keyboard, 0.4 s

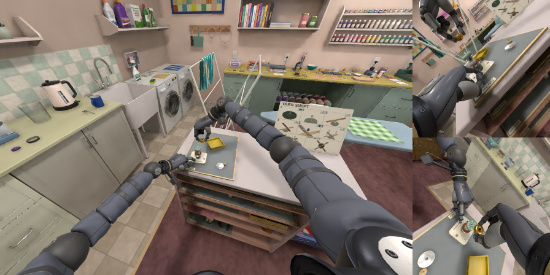R -22 474 551, 0 100 0, -100 0 -1, 11, tips 16 28 124, 16 64 125, 7 45 63, -10 43 56, -22 42 51. L -109 620 481, 24 93 29, -56 38 -73, 0, tips 33 -78 95, 28 -103 124, 6 -40 64, -9 -37 59, -22 -37 54. Base. Head -17 40. Camera 629, 0 64 77, 100 0 0

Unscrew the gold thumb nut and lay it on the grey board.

R> d33 f30 w7 e15 x11 L> d4 r12 w5 index 0 -5 -1
